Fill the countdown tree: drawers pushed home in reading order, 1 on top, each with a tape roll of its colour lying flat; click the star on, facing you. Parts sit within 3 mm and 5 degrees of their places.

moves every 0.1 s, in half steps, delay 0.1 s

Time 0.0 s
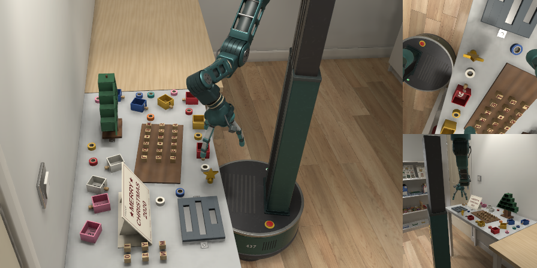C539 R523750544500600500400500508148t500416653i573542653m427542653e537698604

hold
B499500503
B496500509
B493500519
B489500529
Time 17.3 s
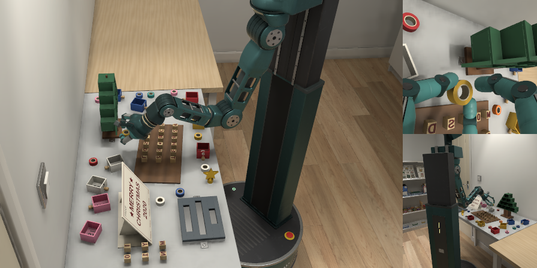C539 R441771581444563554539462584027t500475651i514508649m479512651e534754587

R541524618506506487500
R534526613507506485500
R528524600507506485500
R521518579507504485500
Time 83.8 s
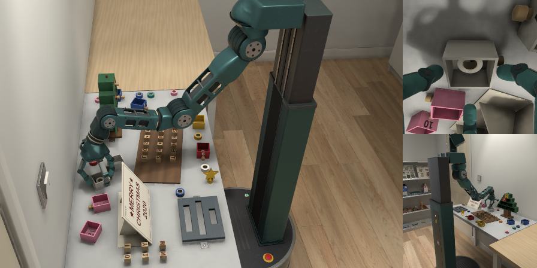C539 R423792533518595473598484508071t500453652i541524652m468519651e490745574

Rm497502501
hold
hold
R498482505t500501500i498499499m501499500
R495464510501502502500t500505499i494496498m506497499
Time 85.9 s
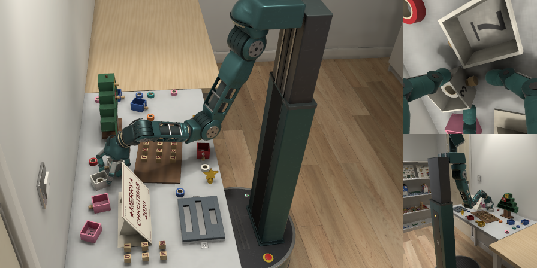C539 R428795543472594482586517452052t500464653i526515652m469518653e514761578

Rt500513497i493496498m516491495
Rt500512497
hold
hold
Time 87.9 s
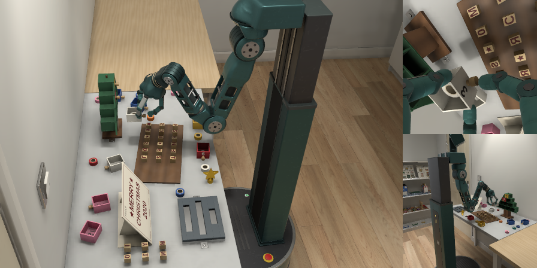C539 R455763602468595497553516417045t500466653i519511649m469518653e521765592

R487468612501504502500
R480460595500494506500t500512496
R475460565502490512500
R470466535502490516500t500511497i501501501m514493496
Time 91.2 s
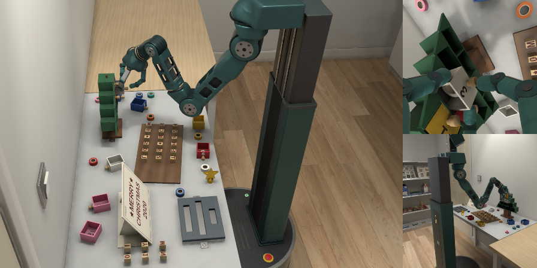C539 R435751625464593497558519421046t500464653i517510648m467519653e501756606

Rt500495500i508505502m496502500
Rt500492500i516509503m493504500
Rt500495500i515509503m495503500
Rt500498500i511506502m499501500
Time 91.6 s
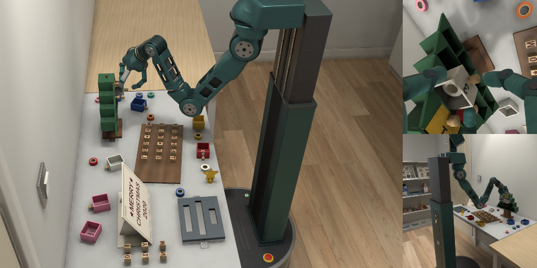C539 R435751625464593497558519421063t500457653i528516651m462522653e501756606

R502500499i506503501m502499500
R513504501499502503500
R527510505496504506500i502501500
R540522515493508509500
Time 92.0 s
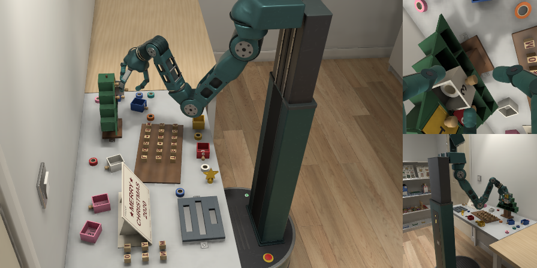C539 R437751626463593496557520420069t500457653i536521652m463522653e502757606

R543534524490512512500
R538536533489516517500
R526528535489516517500
R509518529492512514500
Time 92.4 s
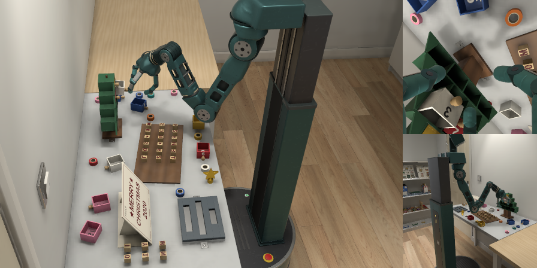C539 R444757630455589494548519415069t500457653i537521652m463521653e516763606

R494508519495508508500
R482498509497504503500
R470488501
R466490496
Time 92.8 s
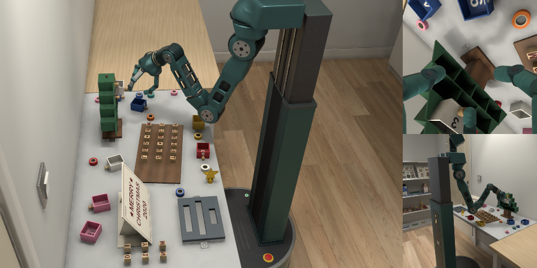C539 R443759635448585493541518411069t500457653i537521652m463521653e520764607

R466496496
R475500497
R484500497
R490500497
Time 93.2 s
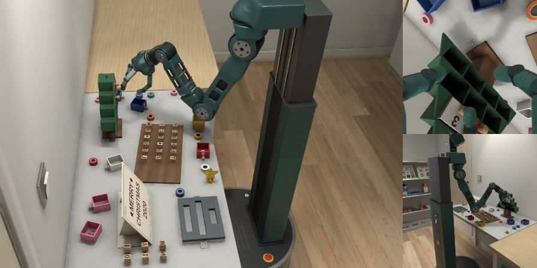C539 R437758634448585493541518411069t500457653i537521652m463521653e514762607

R493500498
hold
hold
Rm499501500
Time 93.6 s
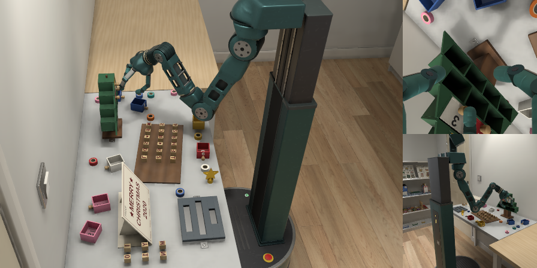C539 R436758634448585493541518411069t500457653i537521652m464521652e513762607

hold
R502500499m498501500
R516500503
R531500508t500503500i498499500m502499500
R538508522497506497500t500506500i496498500m504498500
R539518541493512492500m504498500
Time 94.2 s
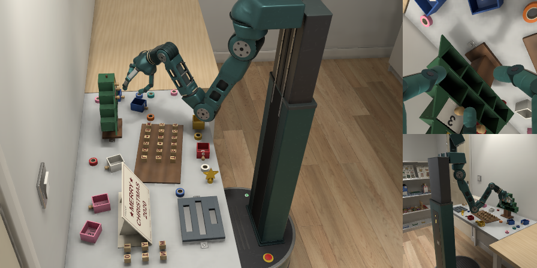C539 R440758635448585493541518411067t500458653i536521652m464521652e516763607

R525532567487518488500t500506500i496498500m504497500
R511542586483524483500t500505500i496498500m504497500
R500548596480528482500i496498500m504498500
R497550599480528482500t500504499i496498499m504498499
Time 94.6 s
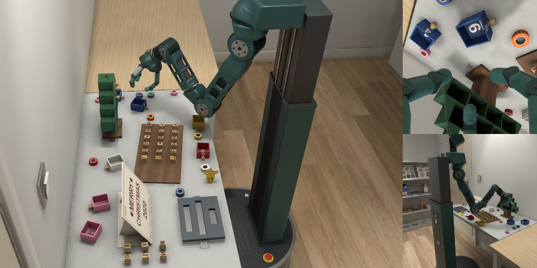C539 R445765650456589491528504404055t500466653i531518652m469518652e516762613

R494552596480528482500t500507498i492496498m508495498
R491550589483528483500t500499500i499500500m501500500
R490546574486524486500t500497501
R490542559489518489500
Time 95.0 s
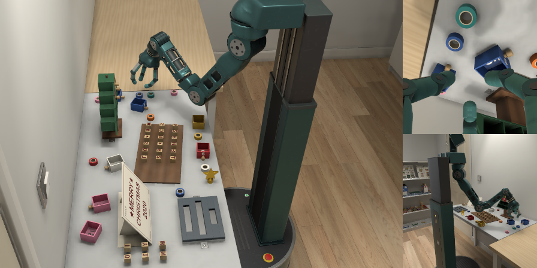C539 R444777670465593485508487401046t500469652i527516651m473515652e510756624

R491536538493512494500t500499500
R491532521497508497500
R490528508
R491524499502502499500
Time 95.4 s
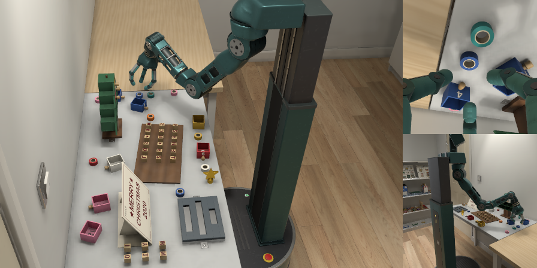C539 R442784677468593483499481402050t500467653i529517652m472516652e506752629

R494516496
hold
hold
hold
R496516495
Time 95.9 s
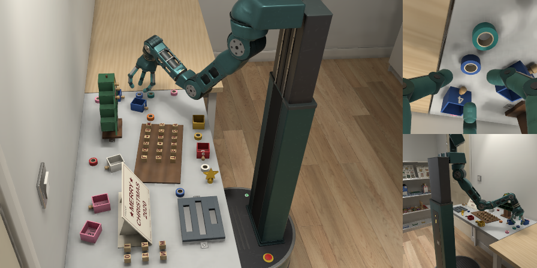C539 R441787677468593484499482402050t500467652i529517652m472516652e506752629

R491532493
R488536492
R487532494t500503500i499499500m502499500
R490528495t500505500i497498500m504498500
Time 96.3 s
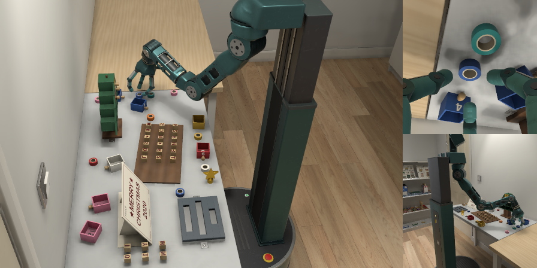C539 R439792676468593484499482402050t500467652i529517652m472516652e506753628

R494520496
R497510497t500501500i499500500m501500500
Rt500504499i495497499m505497499
Rt500507498i492495497m508495497
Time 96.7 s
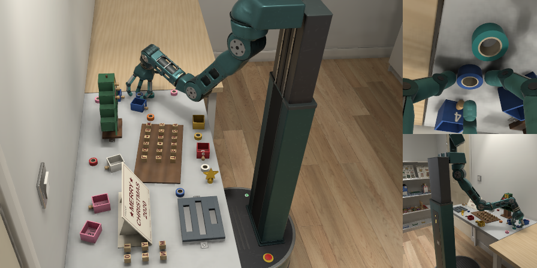C539 R437797675468593484499482402042t500471652i526515652m475515652e506753627

Rt500505498i494497498m506497498
Rt500505498i494497498m505497498
hold
Rt500505499
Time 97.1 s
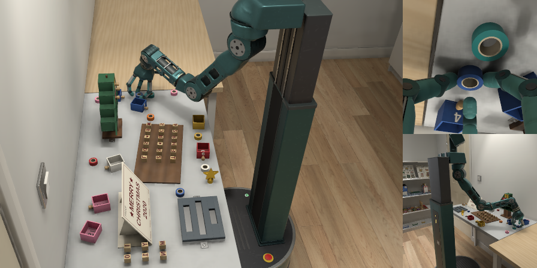C539 R437797675468593484499482402033t500474651i523513651m481511650e506753627

hold
Ri494496498m501499500
hold
R501496502
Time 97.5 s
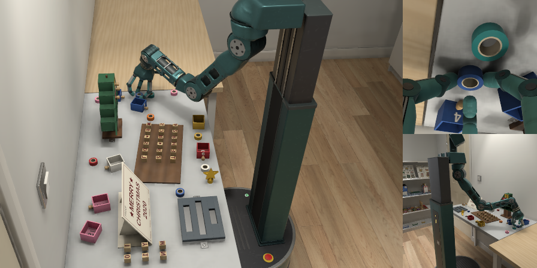C539 R437797675468593484499482402030t500475652i523513651m484509649e506753627

R503482503
R503466503
R494448502500494500500
R477436502500486500500
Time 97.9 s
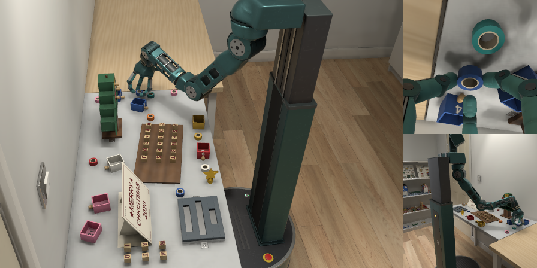C539 R438792675468593484499482402030t500475652i523513651m484509649e506753627

R449430500499476498500
R425432498499468498500
R414442494500466500500
R420458492500468500500
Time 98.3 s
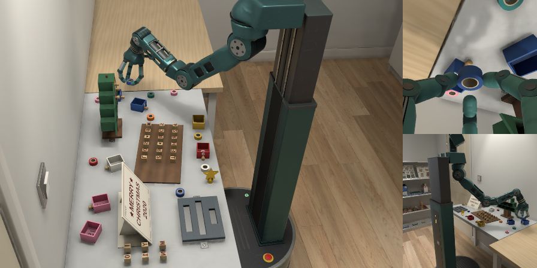C539 R428779675472594479515482403030t500475652i523513651m484509649e497744633

R441482490500476500500
R462502491501486502500
R478518491
R488524492
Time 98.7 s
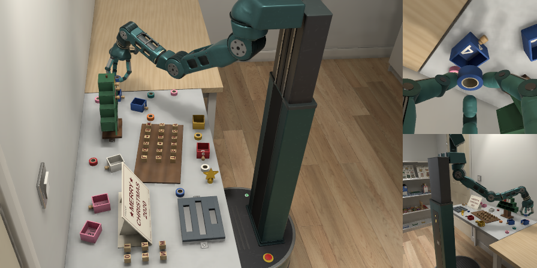C539 R414775673476594474533482407030t500475652i522513651m484509649e487732636

R496518495
hold
hold
hold
R496514495502500499500
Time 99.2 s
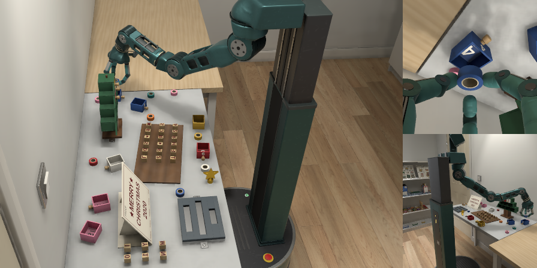C539 R413778672476593474533482407030t500475652i522513651m484509649e487733635

R491530488504500500500
R489538487
R491534488
R493526492
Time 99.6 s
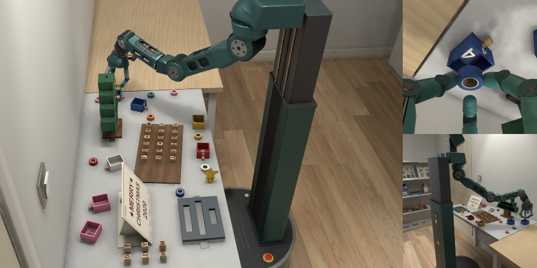C539 R412783670476594476533484407030t500475652i522513651m484509649e487734633

R496520495
R497510499
Ri495497499
Rt500501500i498499500
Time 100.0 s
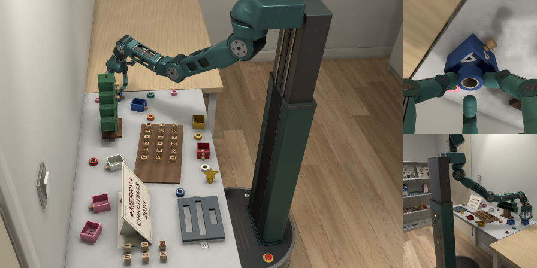C539 R411788669476594476533484407030t500475652i522513651m484509649e487734632

Rt500499500i501500500
Rt500498500m499501500
Ri501501499m498501500
Rt500498499i502501499m497502500
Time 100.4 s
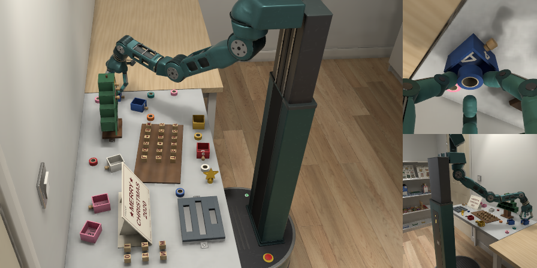C539 R411787669476594476533484407032t500473652i524514652m484509649e487734632

Rt500495500i505503500m493504501
Rm491505502
Ri503501501m492505502
Rm494503502
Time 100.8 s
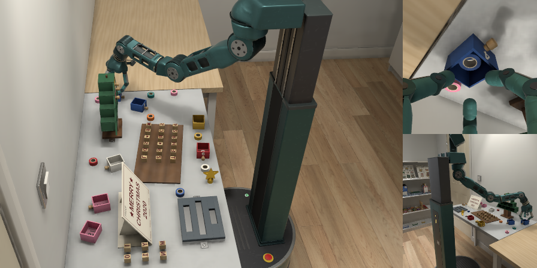C539 R411787669476594476533484407043t500469652i528516651m478513650e487734632

Rt500499500
Rm498501501
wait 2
R502488499502498499500t500494500i505503500m494503500
R506478500504496500500t500490500i508505500m491505500
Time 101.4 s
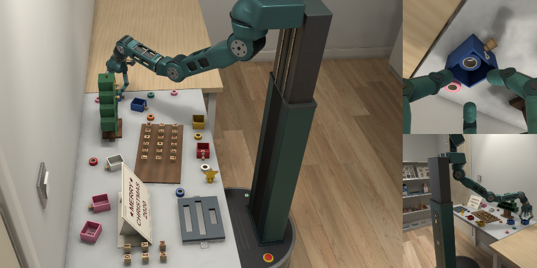C539 R411787669476594476533484407049t500467652i529517652m472516652e487734632

R513480501508494504500
R525488503512492504500
R538494505518488508500
R547500506523484511500
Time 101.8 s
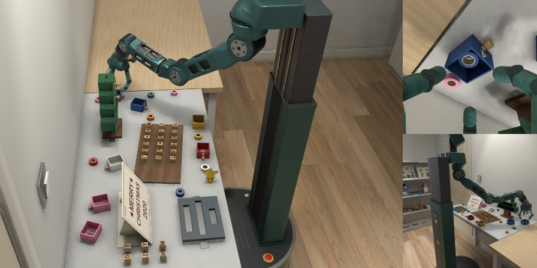C539 R414784670475595480537490407068t500457652i536521652m463521652e490739630

R551514504528480513500
R544526505530482512500
R524538502520488507500
R503542501510494503500t500502500i498499500m502499500
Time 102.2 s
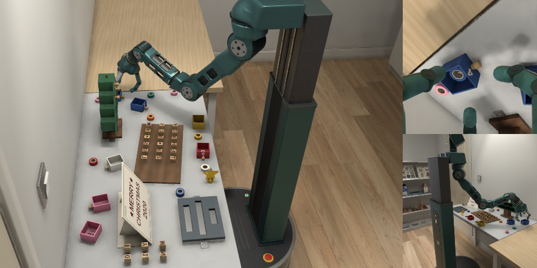C539 R423786671468595496548512413069t500457652i537521652m463521652e503752624

R491540499t500504500i496498500m504498500
R489530500t500504500m504498500
R494516500t500504500i497498500m504498500
Ri496498500m505497499
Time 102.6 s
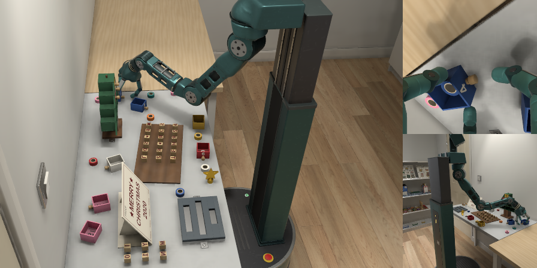C539 R423794672467594499550516415062t500460652i534520652m466520653e505754622

Ri499499500m501499500
Rt500503499i497498499m504498499
Rt500507499i492496498m509495498
Rt500511497i487493496m514492495
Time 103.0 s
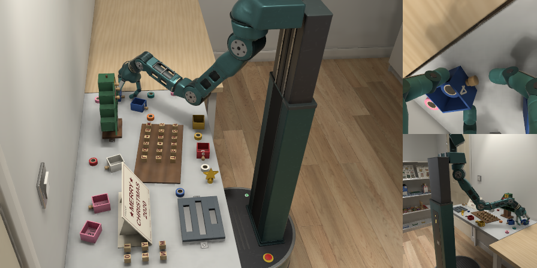C539 R423795672467594499550516415057t500462652i531518652m468518652e505754622

hold
Rt500512497i492496498m514492496
hold
hold
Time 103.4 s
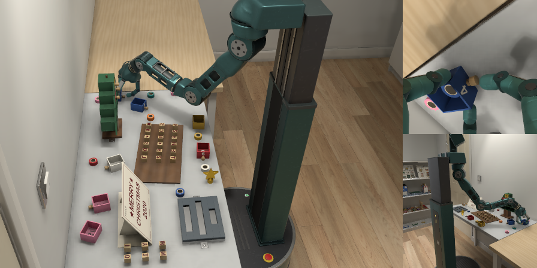C539 R423795672467594499550517415045t500464652i519511648m470517652e505754622

hold
hold
R499482498
R502462499500502500500
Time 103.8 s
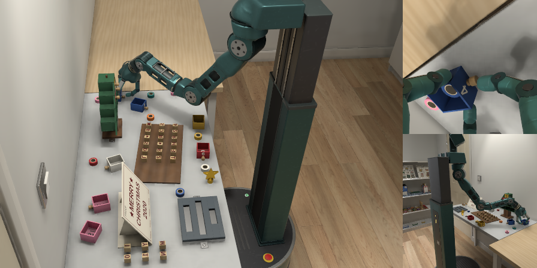C539 R423794672467594499550516415043t500465652i517510648m470517652e505754622

R521450505500506500500
R544450505498510501500
R566450488500512500500
R577452465500512500500
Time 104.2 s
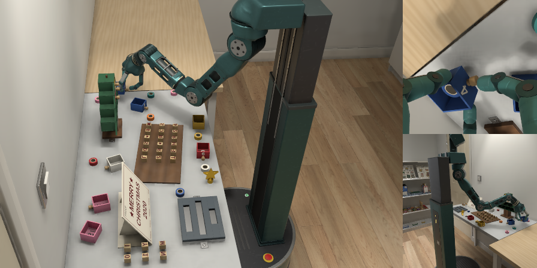C539 R429784672466594500545517412043t500465652i517510648m470517652e507755622

R579456438500510500500
R574462419499508498500
R561466402
R547470393499498498500
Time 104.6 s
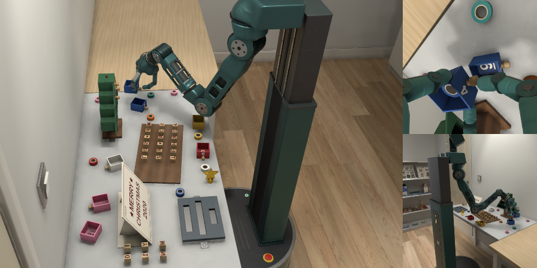C539 R445775658466594504539518410043t500465652i517510648m470517652e516762614

R535474384499492498500
R525476379497490499500
R516478378497488499500
R511480381499486496500
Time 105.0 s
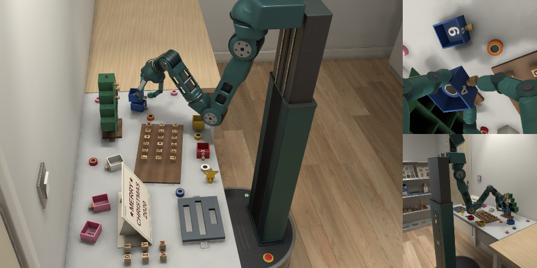C539 R452769633466594502543518412043t500465652i517510648m470517652e522765604

R505480387497484499500
R497480396497486503500
R489482421497490510500
R482486447499492513500
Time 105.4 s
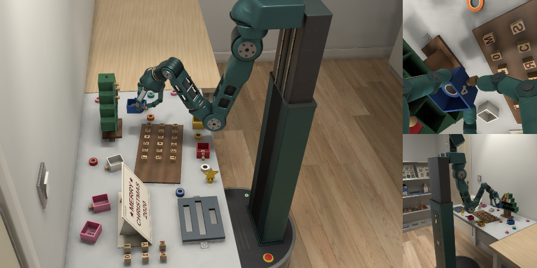C539 R453764610464593499551518416043t500465652i517510648m470517652e523766597

R474492471
R470496490499498503500
R480498499
R494498500498500501500
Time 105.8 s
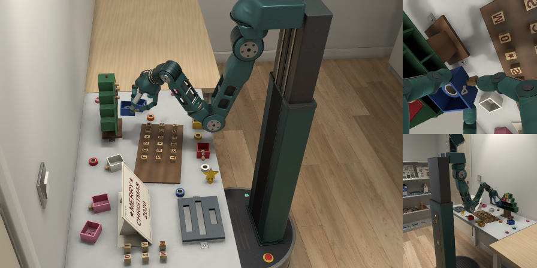C539 R447762605460591497553521418043t500465652i517510648m470517652e521765595

hold
hold
R496506495500506511500
R490512491499512520500
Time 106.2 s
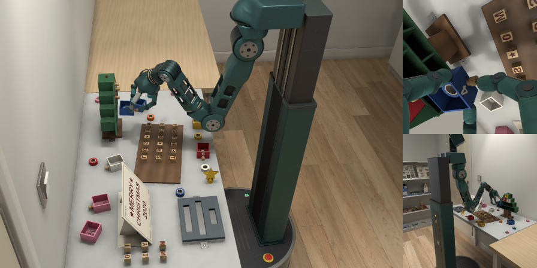C539 R447762605459591497552521417043t500465652i517510648m470517652e520765595

R489508493499510515500
R492504496
R494504496
R494506496
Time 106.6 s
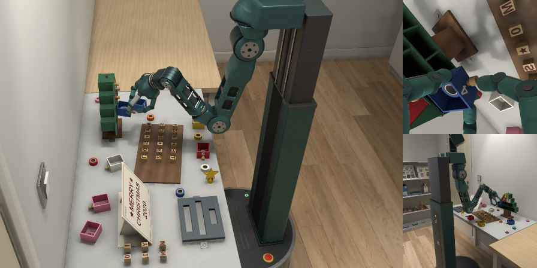C539 R445764604451587499545525414043t500465652i517510648m470517652e526766594

R489500500500494494500
R484490504501490485500
R479486506501488480500
R474488505502488482500
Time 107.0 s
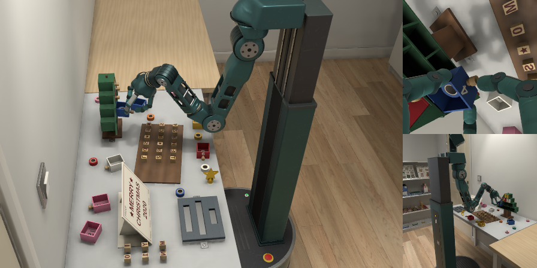C539 R442763604457590497551521417043t500465652i517510648m470517652e521765594

R474490505501490487500
R479494501502494493500
R489496500
hold
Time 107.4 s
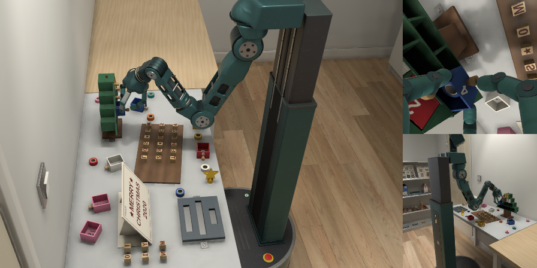C539 R438762605465594496558518420043t500465652i517510648m470517652e511761595

hold
hold
Rt500506499m507495498
Rt500499500m501500500
Ri501501500m499500500
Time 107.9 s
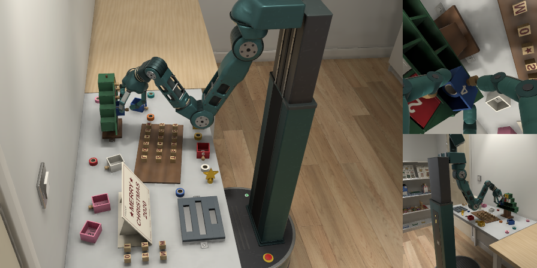C539 R437762605465594496557518420044t500464652i517510648m470518652e510761595

Rt500499500i502501500m499501500
Rt500499500i503502501m498501500
Rt500498500m498501500
Rt500492500i513507503m494504500
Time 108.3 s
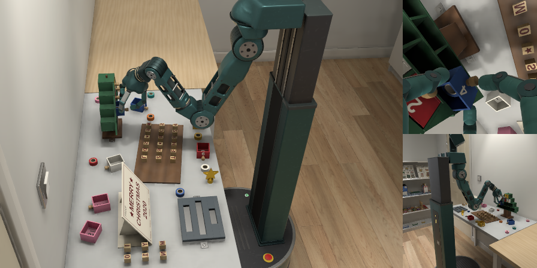C539 R438762605465594496557518420048t500462652i518511648m467519653e510761595

Rt500494500i515509503m495503500
Rt500497500i514508503m497501500
Rt500501500
R506502500i504502501
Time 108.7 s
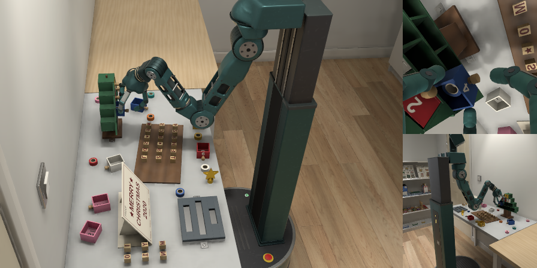C539 R438762605465594496557518420068t500456652i534520652m463522653e510761595

R520506501497502499500i502501500
R533514509497506499500
R544524520497512497500
R543528529495514498500
